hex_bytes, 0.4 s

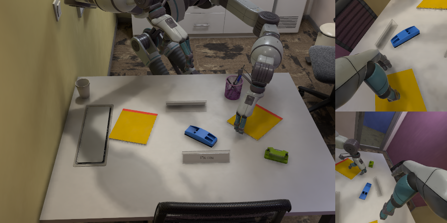R 31 724 1139, 0 100 0, 73 0 -68, 119, tips 21 -14 152, 30 130 154, 6 130 155. L 356 1099 1192, 12 97 21, 50 -25 83, 89, tips 21 -3 153, 30 -113 154, 6 -113 154. Camera 1148, 0 66 75, 100 0 0

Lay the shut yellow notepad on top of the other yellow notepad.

8068058008008008000008008008008008008008008008007A59097DE9AF7F683C2E77FF8408008017C38007FF7BF800
